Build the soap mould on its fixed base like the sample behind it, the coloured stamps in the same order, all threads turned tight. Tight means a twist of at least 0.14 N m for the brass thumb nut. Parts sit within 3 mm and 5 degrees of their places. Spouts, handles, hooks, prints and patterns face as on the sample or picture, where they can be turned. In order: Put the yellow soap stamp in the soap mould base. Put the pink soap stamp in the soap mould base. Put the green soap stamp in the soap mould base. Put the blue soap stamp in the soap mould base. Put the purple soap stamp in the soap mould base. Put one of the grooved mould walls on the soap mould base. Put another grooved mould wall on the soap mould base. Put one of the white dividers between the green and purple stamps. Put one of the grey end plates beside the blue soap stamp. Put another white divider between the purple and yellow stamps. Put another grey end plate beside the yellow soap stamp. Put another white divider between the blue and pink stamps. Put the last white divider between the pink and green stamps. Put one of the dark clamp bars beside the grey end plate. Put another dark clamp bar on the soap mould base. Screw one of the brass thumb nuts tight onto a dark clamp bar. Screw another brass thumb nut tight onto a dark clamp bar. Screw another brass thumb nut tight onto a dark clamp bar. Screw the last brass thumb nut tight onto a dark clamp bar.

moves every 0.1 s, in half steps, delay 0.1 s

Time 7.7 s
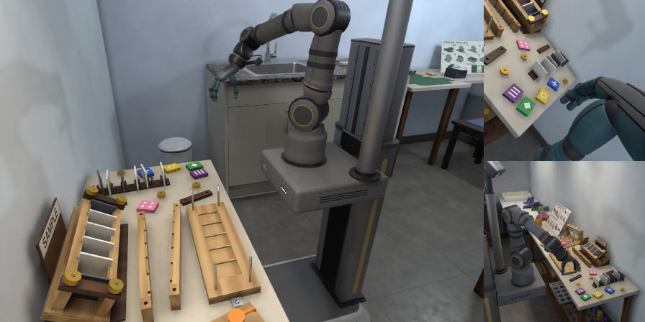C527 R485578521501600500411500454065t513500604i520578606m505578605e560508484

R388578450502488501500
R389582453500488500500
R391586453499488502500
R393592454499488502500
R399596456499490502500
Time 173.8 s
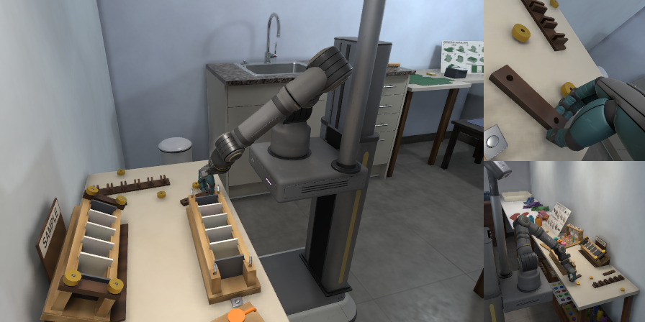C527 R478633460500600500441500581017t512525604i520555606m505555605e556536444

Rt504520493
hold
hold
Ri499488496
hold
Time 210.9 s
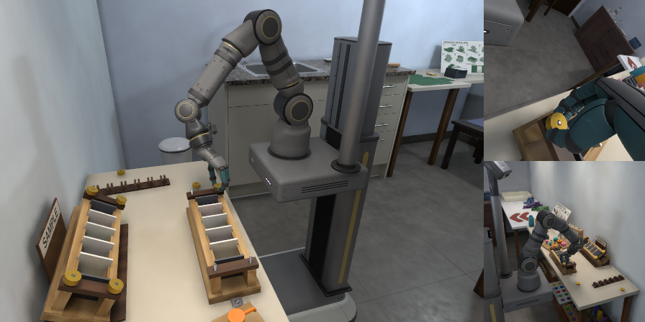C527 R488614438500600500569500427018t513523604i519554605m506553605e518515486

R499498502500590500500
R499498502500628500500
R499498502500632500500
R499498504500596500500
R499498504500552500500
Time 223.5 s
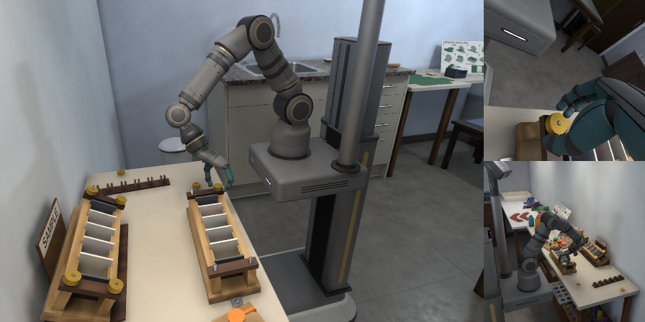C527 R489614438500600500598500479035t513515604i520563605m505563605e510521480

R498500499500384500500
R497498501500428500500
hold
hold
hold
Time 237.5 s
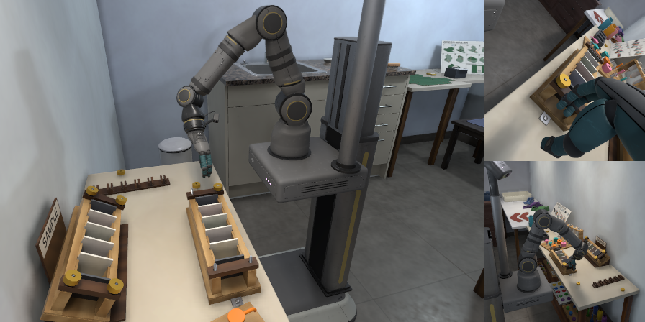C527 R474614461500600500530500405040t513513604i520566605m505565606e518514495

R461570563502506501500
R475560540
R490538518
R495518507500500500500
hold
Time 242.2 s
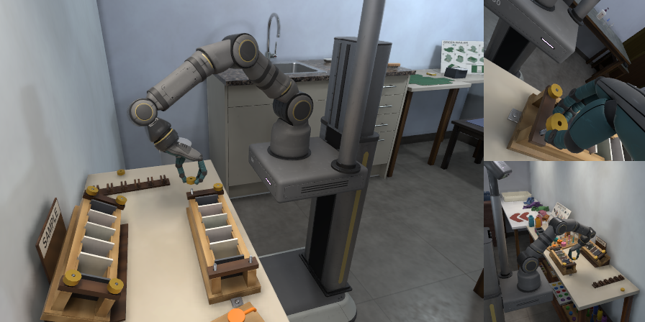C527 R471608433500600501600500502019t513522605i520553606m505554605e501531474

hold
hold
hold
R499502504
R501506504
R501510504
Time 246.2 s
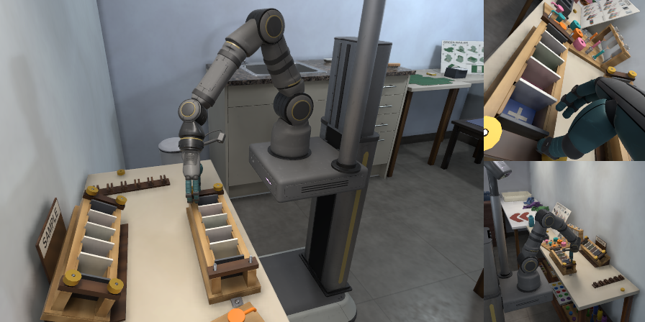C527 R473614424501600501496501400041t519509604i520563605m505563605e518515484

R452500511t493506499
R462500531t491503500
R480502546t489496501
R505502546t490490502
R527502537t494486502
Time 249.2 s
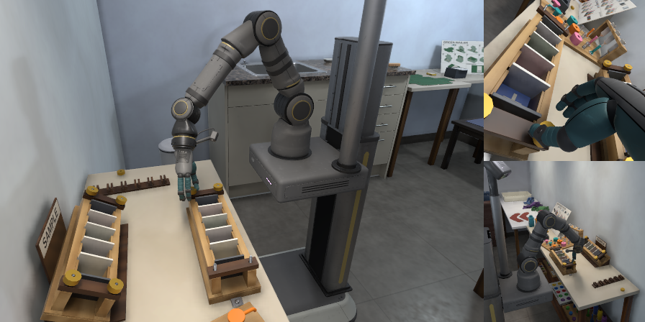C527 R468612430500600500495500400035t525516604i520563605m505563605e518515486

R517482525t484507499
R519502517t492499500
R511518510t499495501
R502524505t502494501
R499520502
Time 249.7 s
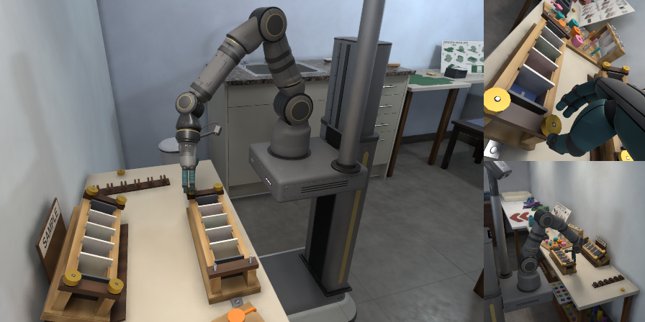C527 R471612433500600500496500400032t511518604i520563605m505563605e520514487

hold
hold
R500502500
hold
hold
hold
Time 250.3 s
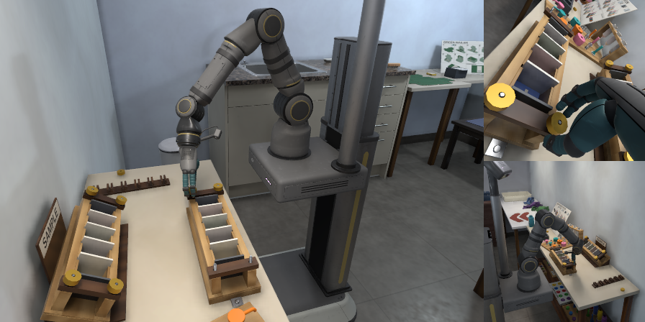C527 R471614433500600500496500400034t512516604i520563605m505563605e519514487

Rt501504500i500496500m500495500
R497498501
Ri500496500
Rt500504500i500496500m500495500
Ri500496500m500495500
Ri500496500m500495500
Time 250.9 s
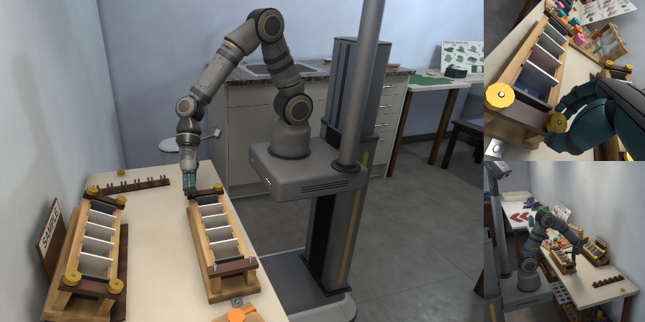C527 R471614433500600500496500400024t513521604i520558605m505557605e519514487

Rt500503500i500496500m500501500
Rt500499500i499500500m500499499
Rt501512497i499495498m500493497
Rt502521493i498490497m499488495
Rt502522493i498489497m499488496
hold
R499500502i499489497m500489496
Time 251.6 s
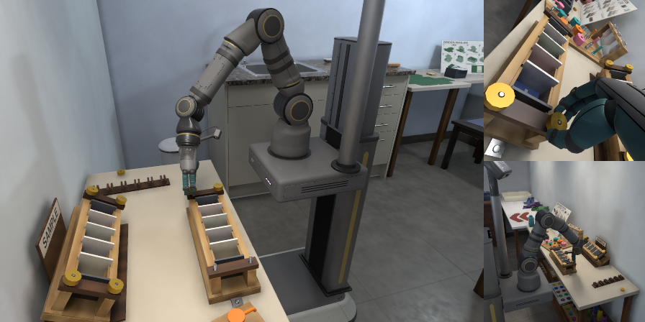C527 R471614433500600500496500400018t513524604i520555605m505555605e519514487

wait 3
Rt502524491i497488496m499487495
Rt502527489i497486495m499486494
Rt503529487i497485495m499484493
hold
Rt502522491i498488496m501488495
Rt502520493i498489497m501489496
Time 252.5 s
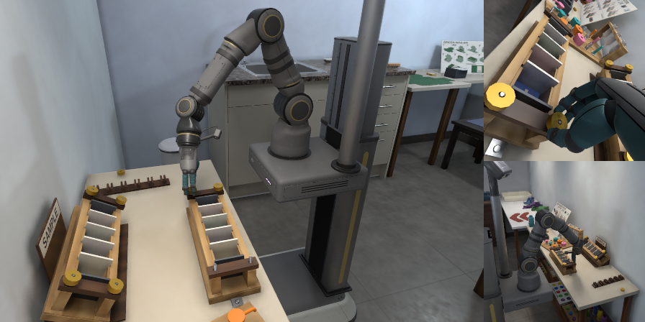C527 R471614433500600500496500400018t513524604i520555605m505554605e519514487

Rt503519493
Rt503520493
Rm500488495
Ri499488496
hold
Rt502520493
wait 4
R500500500500544500500
R500500500500588500500
R501500503500606500500
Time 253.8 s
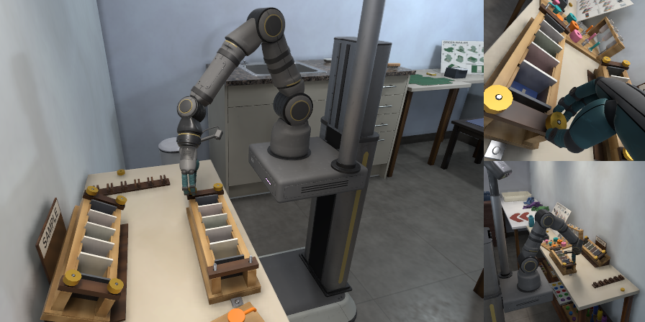C527 R471614433500600500477500403018t514523604i521554605m506554605e523513488

R501500503500598500500
R501500503500586500500
R501502503500574500500e536494483
R501502503500556500500e533498471
R501502503500540500500e533500465
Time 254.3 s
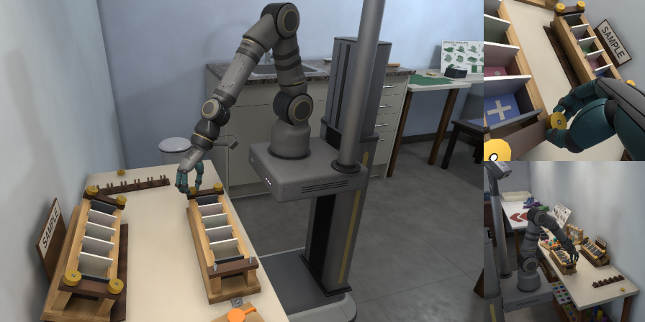C527 R471614433500600500425500433018t513524604i521554605m506554605e531510486

R501502503500528500500e533502461
R501502503501524498500e536504458
R502502501501524498500
R500500500500524500500
R500500500502524501500
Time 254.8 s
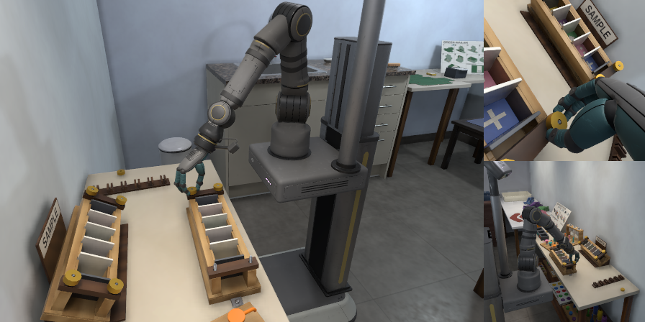C527 R471614433501600500414501449018t513524604i521554605m506554605e539511477

R499500502502524501500
R500500500502524501500e550520450
R499500502500524500500
R499500502500524500500
R499500502500520500500
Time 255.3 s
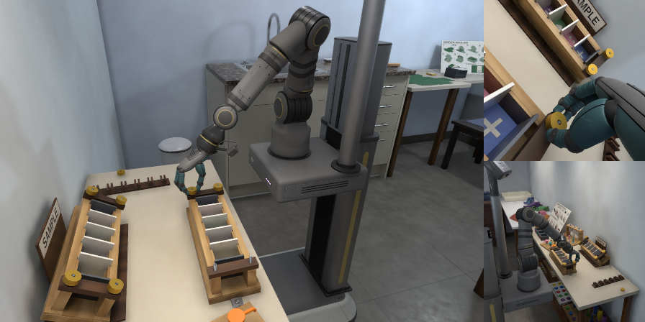C527 R471614433500600500406500465018t513524604i521554605m506554605e548515467

hold
hold
hold
hold
R500502500500532500500e557550441
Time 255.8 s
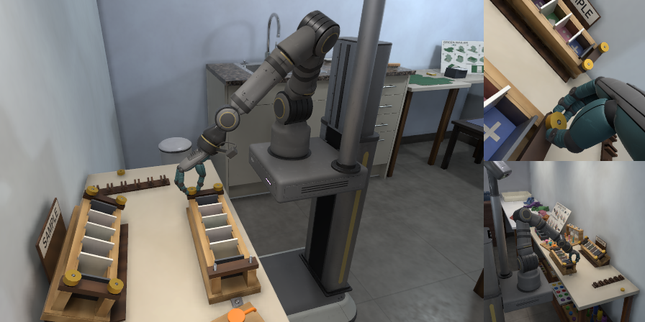C527 R471614433500600500405500470018t513524604i521554605m506554605e552517464

R500500500500564500500e599600399
R500500500500594500500e617648378
R500498500500614500500
R499500502501618503500
R499500502503586503500
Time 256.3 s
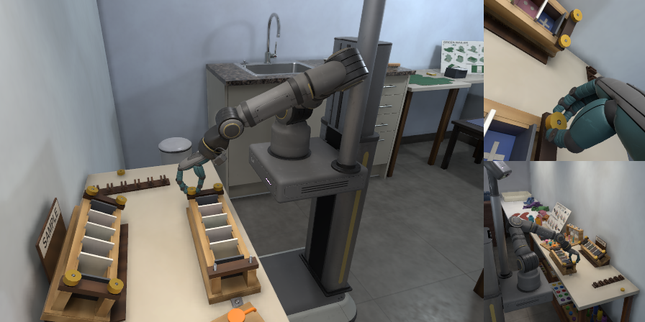C527 R471614433501600500405501530018t513523604i521554605m506554605e570544443

R499500502501546503500
hold
hold
hold
R497500501500544500500
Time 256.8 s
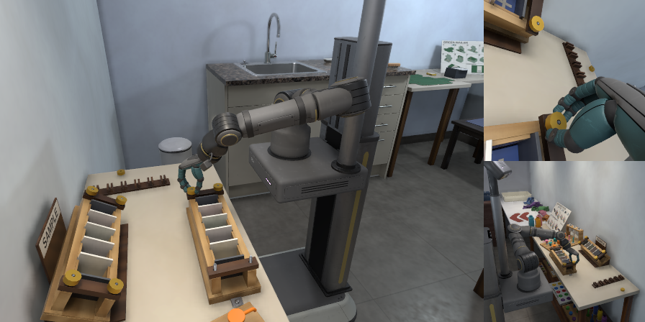C527 R471614433500600500413500549018t513523604i521554605m506554605e570551440

R499500502500582500500
R499500502500580500500
R499500502500548500500
R499500502500518500500
hold
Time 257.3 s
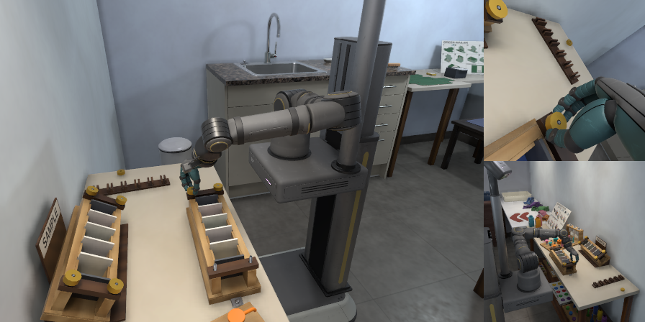C527 R471614433500600500438500579018t513523604i521554605m506554605e565559436

hold
hold
R497500501500544500500
R497500501500582500500
R497500501501580498500
R499500502501548498500
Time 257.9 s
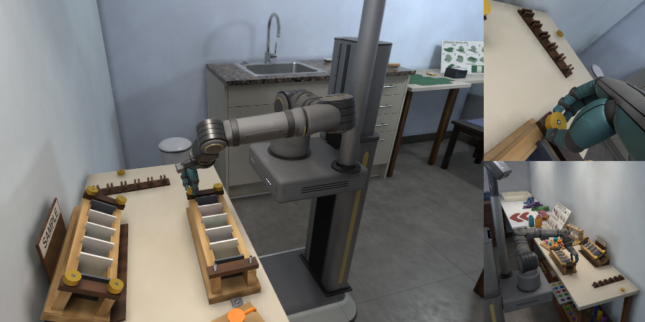C527 R471614433500600500462500592018t513523604i521554605m506554605e557561433

hold
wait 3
R499498502t501511497i499494498m500494498
Rt499500500i500499500m500499500
Rt500499500i500501500m500501500
R497498501500492500500t500499500i500502500m500502500
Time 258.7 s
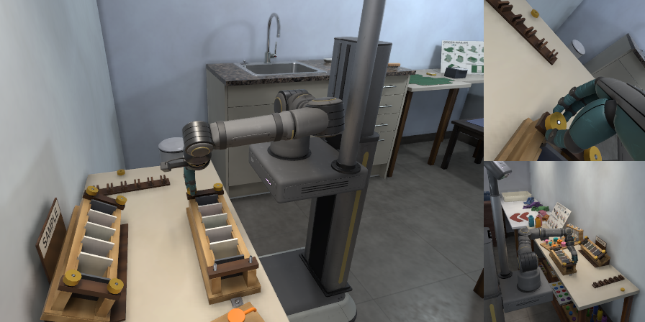C527 R471614433500600500474500597020t513522604i521555605m506554605e555562433

R497500501500456500500t500499500i500502500m500502500e542496508
R497500501500412500500t500498500i500503500m500503500
R499500502497378501500t500494500i499506500m500508500
R499498502499364502500i499506500
R501498503499360502500t500496500m500505500
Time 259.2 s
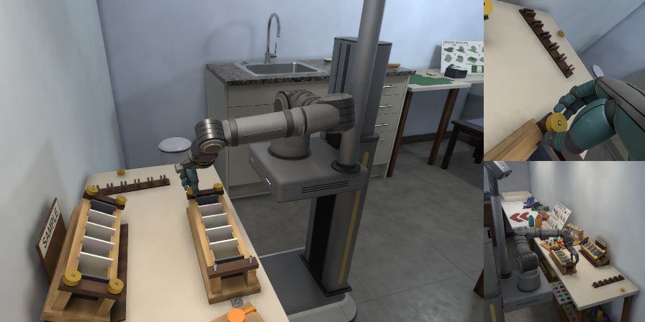C527 R471614433501600499432501573029t513518604i521560605m506560605e567555438

R501500503501362503500
R499500502501370503500e458334595
R499502502501382503500e409334614
R497500503501400503500e382356626
R497498503501426503500
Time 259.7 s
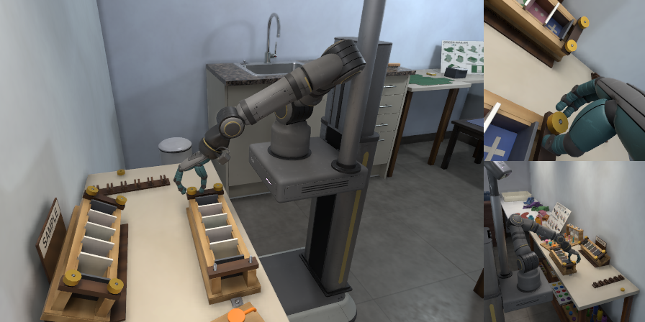C527 R471614433501600500401501488035t513515604i520563605m506564605e558523457

R497496503499450502500
R497496501500464500500
R497496501500468500500
R497498501500470500500
R497498501500470500500
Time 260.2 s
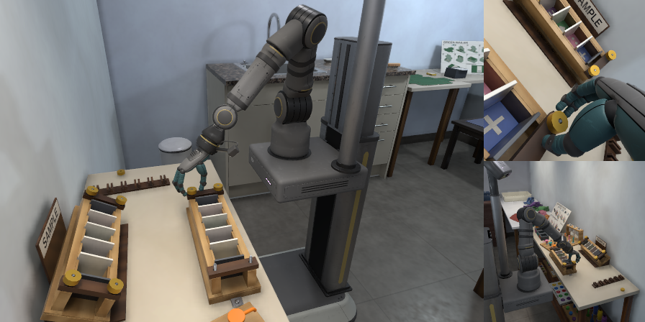C527 R471614433501600501411501454035t513515604i520563605m506564605e541512475

R498498499498470499500
R498496499498470499500
R497494501498468499500
R497496501498442499500e474500520
R497496501497406501500
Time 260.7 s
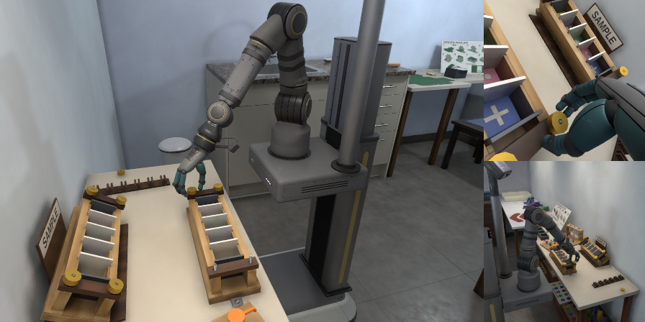C527 R471614433501600501423501436035t513515604i520563605m506564605e533511484

R497498497497376503500
R496498499497366503500
R510500489500396500500
R522502474501440498500
R525502458
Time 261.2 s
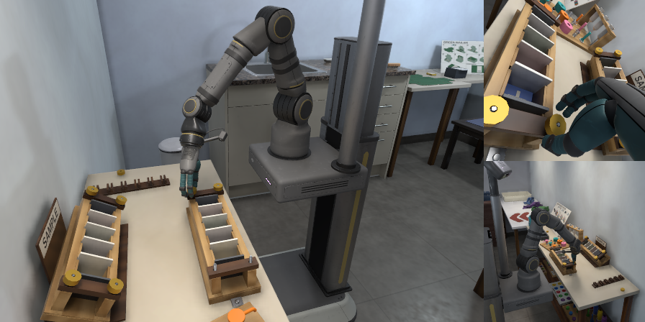C527 R472614432499600500491500400035t513515604i520563605m506564605e524514480

R515502452
R493500455t499503500
R473500463t498505500
R462488476t496505500
R459474490t493505499
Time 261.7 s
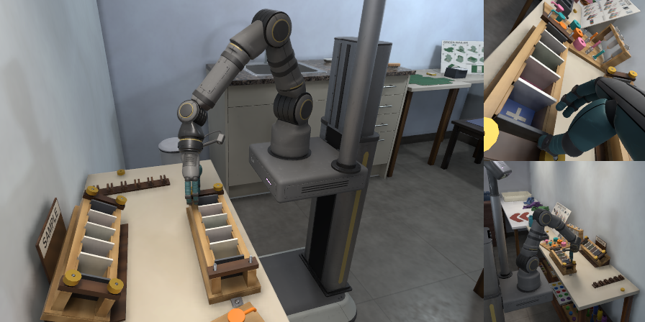C527 R473614423500600501496501400036t518515605i520563605m506564605e522516476

R468470499t493502499
R485478505t498499500
R504488535t501498500
R518496574
R521508579
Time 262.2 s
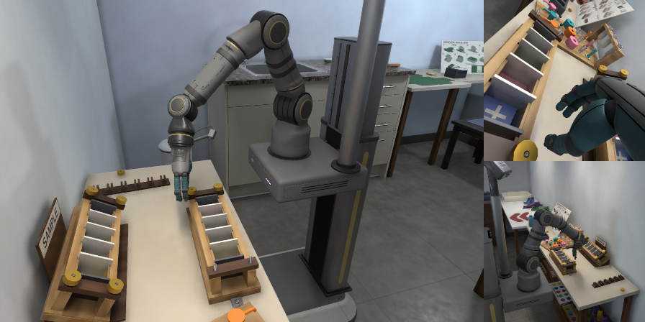C527 R469610425500600500496500400034t512517604i520563605m506564605e523515479

R513520553
R505524521
R501522504
R500514500
hold
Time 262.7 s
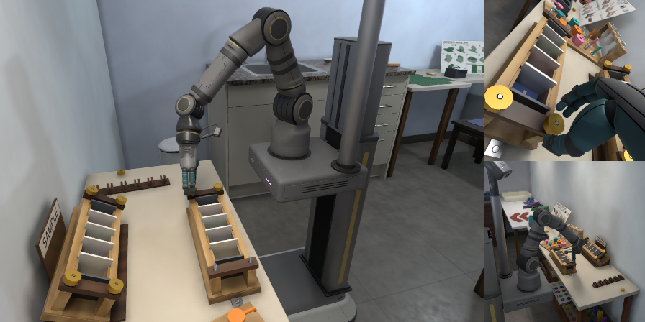C527 R471613433500600500496500400035t513516604i520563605m506564605e523514481

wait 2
Rt500501500i500499500m500498500
Rt500504500i500495500m500494500
R499498502
Rt500504500i500495500m500494500
Rt500504500i500495500m500494500
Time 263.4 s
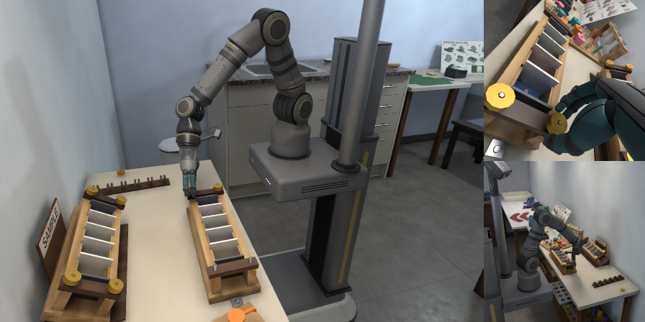C527 R471614433500600500496500400027t513519604i520559605m506559606e523514481

Ri500495500m500494500
Rt500503500i500495500m500499499
Rt500499500i499499500m500498499
Rt501510497i499495498m499493497
Rt502522493i498490496m499487495
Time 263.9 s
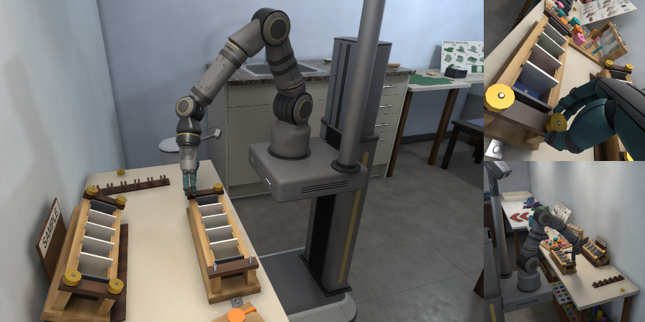C527 R471614433500600500496500400021t513521604i520556606m506556606e523514481

Rt503530487i498484494m499483492
Rt503524491i498487496m499486494
Rt503524491m499485494
Rt503524491i497487496
Rt503525490
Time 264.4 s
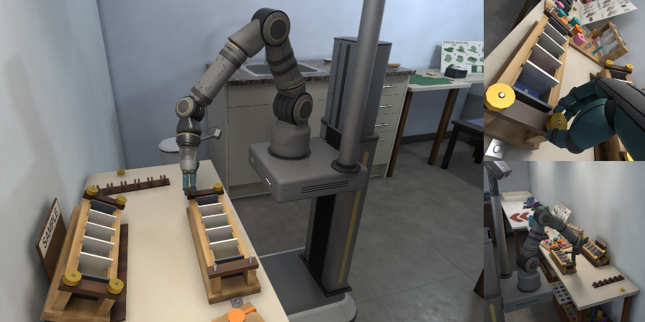C527 R471614433500600500496500400018t513524604i521554605m505555605e523514481

Rt503526489i497486495m500485493
Rt503527489
Ri498485495m500484493
Rt503529487i498484494m499483492
hold
R499500502
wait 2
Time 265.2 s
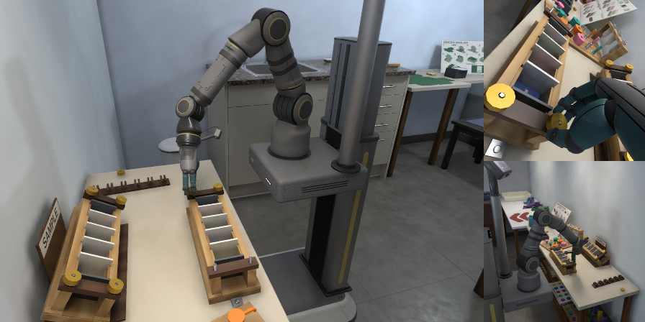C527 R471614433500600500496500400017t513524604i521554605m504554605e523514481

Rt505529487
hold
hold
hold
Rt502529487
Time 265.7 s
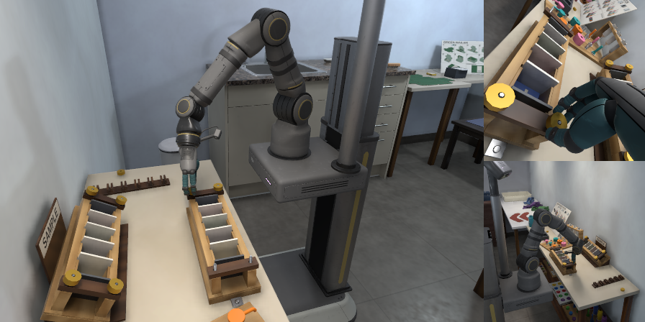C527 R471614433500600500496500400017t515524604i521554605m504554605e523514481

Rt501529487
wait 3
R497500501500544500500
R497500501500590500500
R499498502500626500500
R499500502500632500500
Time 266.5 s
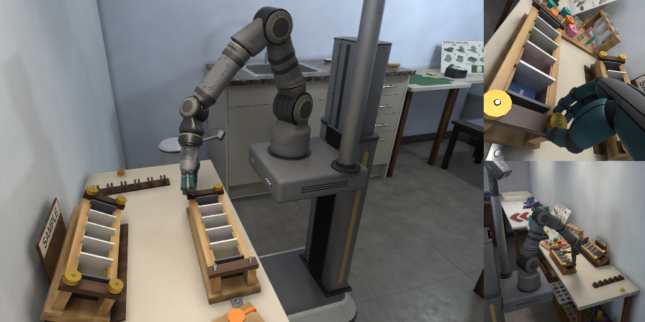C527 R471614433500600500468500405017t514524604i521554605m504553605e528512483

R499500502500604500500e544490503
R501502504500570500500e532496486
R499502502500542500500e532500469
R499502502500532500500e536504458
R499500502502528501500
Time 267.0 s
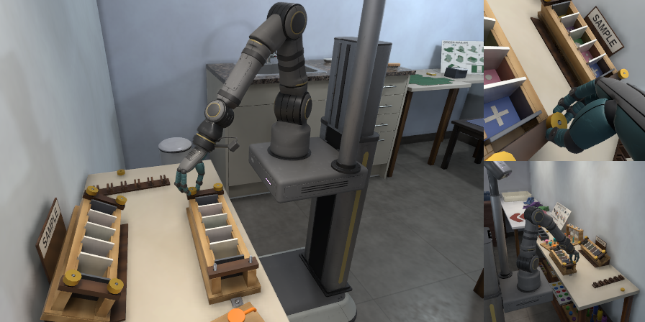C527 R471614433501600500419501442017t514524604i521554605m504553605e536511481

R499502502502526501500
R499500502502526501500
R499500504500526500500
R499500502502526501500e557526441
R499500502502526501500
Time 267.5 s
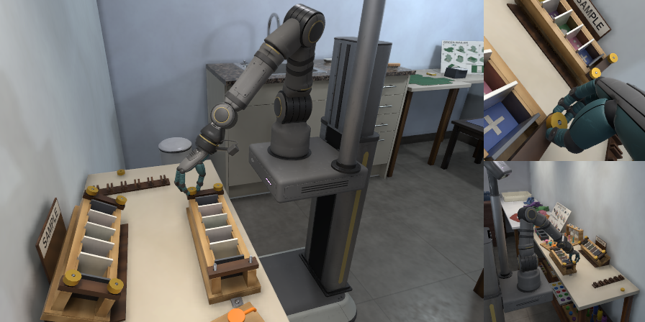C527 R471614433501600500409500459017t514524604i521554605m504553605e547514469

R499498502502520501500
hold
hold
R499500504500502500500
hold
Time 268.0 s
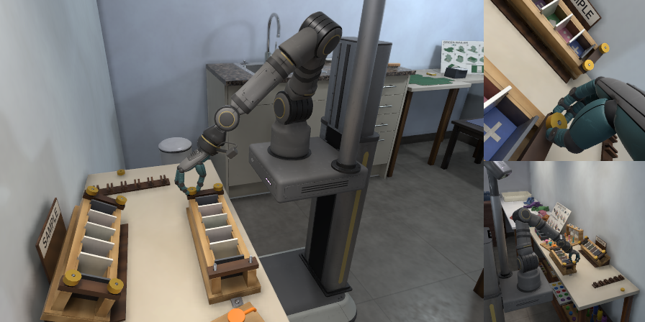C527 R471614433500600500405500469017t514524604i521554605m504553605e553518463

hold
R499500502500530500500e555552445
R499500502500562500500e595604404
R499498502500590500500e613648385
R499498502500612500500
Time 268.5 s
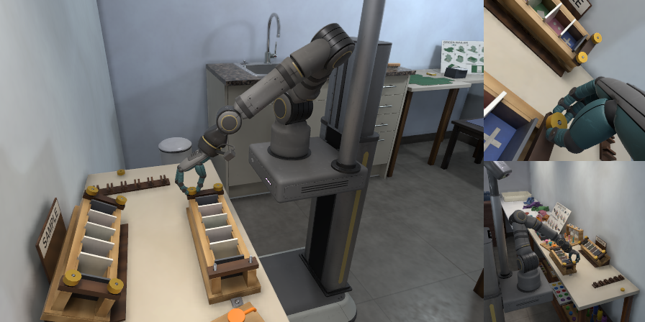C527 R471614433501600500400501495017t514524604i521554605m504554605e564530451

R499500502502618501500
R499500504501590503500
R499500504501550503500
hold
hold
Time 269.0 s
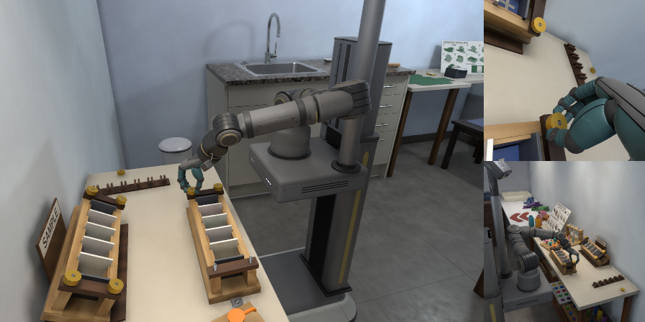C527 R471614433500600500413500549017t513524604i521553605m504554605e571553440

hold
R499500504500508500500
R499500504499544497500
R499500504499580497500
R499500504500576500500
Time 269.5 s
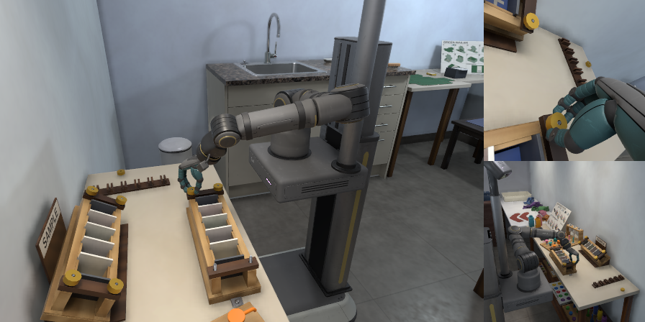C527 R471614433500600500424501565017t513524604i521553605m504554605e568557437

hold
R501498504500518500500
hold
hold
hold
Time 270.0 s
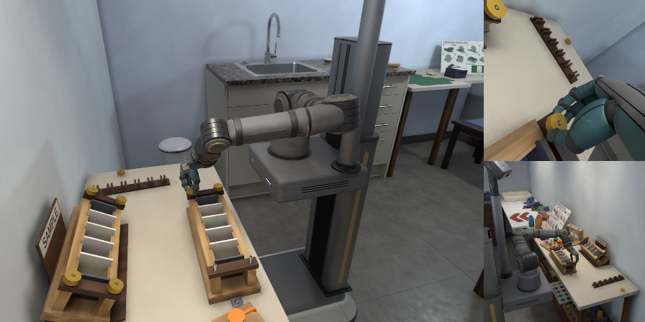C527 R471614433500600500439500579017t512524604i521553605m504554605e564560435

R501500503500544500500
R501500503500582500500
R499500502500580500500
R501498504
R501498504499518497500
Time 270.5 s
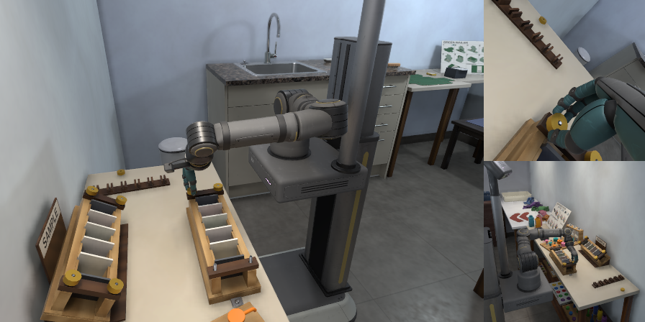C527 R471614433499600501472499596017t510524604i521553605m504554605e556563433

hold
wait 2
Rt504516496i498493498m500491497
Rt501500500i500500501m500499500
Rt500499500i500501500m500501500
Rt500499500i500502500m500502500
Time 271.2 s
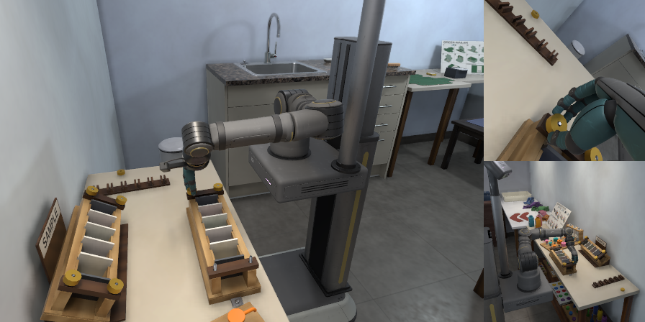C527 R471614433500600501474500597021t510521604i522554606m504555606e555563432

Rt499499499i500502499m500503499
R500500500500492500500i500502500m500503500
R500500500500454500500t501494500i500508500m500507500e542496508
R500500500498410499500t502495500i499507500m501506500
R500498500498376499500t503496501
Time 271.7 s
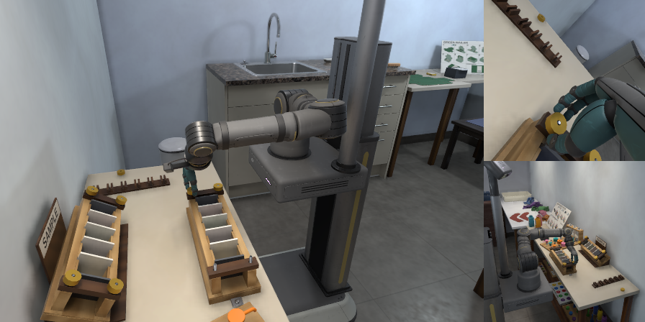C527 R471614433501600500455500589031t510517604i521561605m504561605e560562434

R499498502499370502500i499502500e584436544
R499498504501406503500
R499500504501448503500
hold
hold
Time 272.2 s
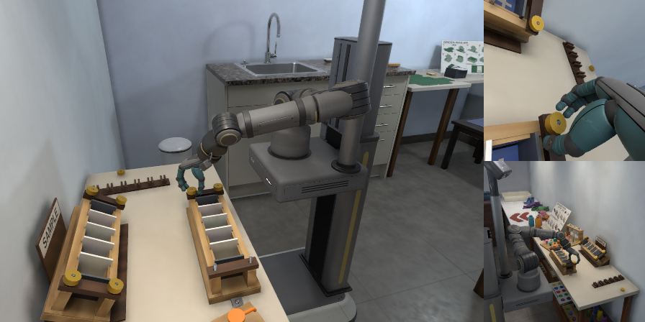C527 R471614433500600500412500547035t512515604i520563605m505563605e571552440

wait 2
Rt501506500i500495500m500495500
hold
R499498502m500495500
Rt500505500i499495500m500495500
Rt500504500i500495500m500495500
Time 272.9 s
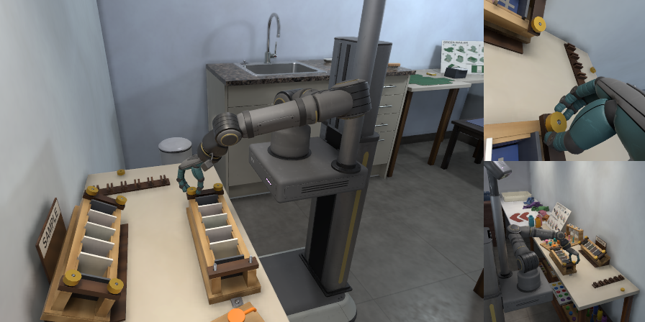C527 R471614433500600500412500547025t513521604i520558605m505558605e571552440

Rt500504500m500495500
Rt500501500i500499500m500499500
Rt501512496i499494498m500495497
Rt502524491i498488496m500489495
Rt504532486i497483494m499485493
hold
Ri497483494m499484493
Rt504531486
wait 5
Rt505531486m501486494
hold
R497500501
R497500501m501486493
